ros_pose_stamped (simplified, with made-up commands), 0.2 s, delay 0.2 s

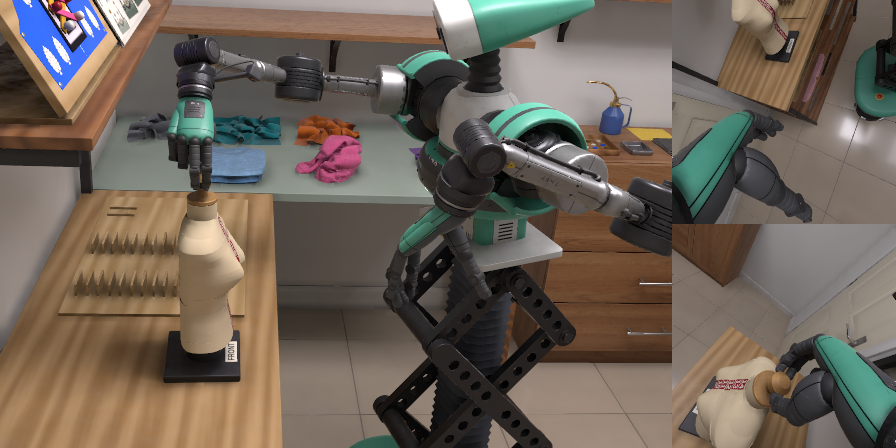R 584 41 372, 1 1 -100, 25 97 1, 25, tips 15 28 123, 23 69 125, 6 68 124, -10 40 64, -21 40 57. L 338 494 362, -23 27 -93, -60 72 36, 96, tips 15 12 123, 21 -106 124, 4 -106 125, -13 -107 122, -28 -104 102. Base. Camera 843 1387 910, -32 -85 -41, -94 33 6
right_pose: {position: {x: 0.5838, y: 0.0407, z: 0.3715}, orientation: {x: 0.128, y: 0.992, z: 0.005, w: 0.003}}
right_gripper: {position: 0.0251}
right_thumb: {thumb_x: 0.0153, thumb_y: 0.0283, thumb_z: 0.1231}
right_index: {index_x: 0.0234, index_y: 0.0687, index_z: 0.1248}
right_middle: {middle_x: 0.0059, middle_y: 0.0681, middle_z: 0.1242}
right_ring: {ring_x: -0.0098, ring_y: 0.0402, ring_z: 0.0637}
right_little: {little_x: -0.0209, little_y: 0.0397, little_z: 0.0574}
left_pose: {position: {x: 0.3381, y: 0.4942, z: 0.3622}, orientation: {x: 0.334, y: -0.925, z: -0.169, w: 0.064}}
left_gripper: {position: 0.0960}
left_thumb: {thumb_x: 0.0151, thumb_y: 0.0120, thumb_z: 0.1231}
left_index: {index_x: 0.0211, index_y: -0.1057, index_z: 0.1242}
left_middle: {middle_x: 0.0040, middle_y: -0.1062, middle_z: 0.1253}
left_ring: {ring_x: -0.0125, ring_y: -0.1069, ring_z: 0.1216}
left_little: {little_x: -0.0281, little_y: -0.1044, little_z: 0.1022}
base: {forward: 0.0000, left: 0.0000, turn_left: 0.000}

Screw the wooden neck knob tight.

right_pose: {position: {x: 0.5844, y: 0.0407, z: 0.3716}, orientation: {x: 0.296, y: 0.955, z: 0.004, w: 0.004}}
right_gripper: {position: 0.0092}
right_thumb: {thumb_x: 0.0172, thumb_y: 0.0496, thumb_z: 0.1164}
right_index: {index_x: 0.0225, index_y: 0.0547, index_z: 0.1218}
right_middle: {middle_x: 0.0057, middle_y: 0.0569, middle_z: 0.1211}
right_ring: {ring_x: -0.0098, ring_y: 0.0401, ring_z: 0.0590}
right_little: {little_x: -0.0209, little_y: 0.0397, little_z: 0.0547}
left_pose: {position: {x: 0.3383, y: 0.4944, z: 0.3620}, orientation: {x: 0.334, y: -0.925, z: -0.169, w: 0.064}}
base: {forward: 0.0001, left: 0.0001, turn_left: 0.000}
